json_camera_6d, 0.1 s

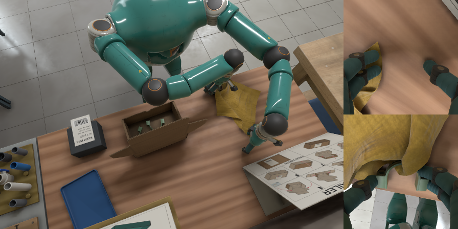R 203 -127 954, -6 29 95, -79 57 -23, 58, tips 0 -39 145, 12 30 146, -12 42 147. L 324 113 870, -1 35 94, -51 80 -30, 59, tips 0 40 146, 12 -37 147, -12 -36 147. Base. Camera 1646, 1 -36 -93
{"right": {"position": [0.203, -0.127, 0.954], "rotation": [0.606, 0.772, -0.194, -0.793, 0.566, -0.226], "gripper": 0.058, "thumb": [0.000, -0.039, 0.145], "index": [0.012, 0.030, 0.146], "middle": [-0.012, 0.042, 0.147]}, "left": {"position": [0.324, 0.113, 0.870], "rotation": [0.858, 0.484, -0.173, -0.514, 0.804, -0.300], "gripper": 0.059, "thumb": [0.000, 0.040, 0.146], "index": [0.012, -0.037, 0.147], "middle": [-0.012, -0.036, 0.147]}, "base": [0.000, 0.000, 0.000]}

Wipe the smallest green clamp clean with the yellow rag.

{"right": {"position": [0.217, -0.107, 0.932], "rotation": [0.580, 0.779, -0.238, -0.814, 0.539, -0.216], "gripper": 0.043, "thumb": [0.000, -0.005, 0.136], "index": [0.012, 0.011, 0.141], "middle": [-0.012, 0.013, 0.141]}, "left": {"position": [0.325, 0.121, 0.884], "rotation": [0.856, 0.487, -0.170, -0.516, 0.797, -0.314], "gripper": 0.059, "thumb": [0.000, 0.042, 0.147], "index": [0.012, -0.038, 0.148], "middle": [-0.012, -0.030, 0.148]}, "base": [0.000, 0.000, 0.000]}
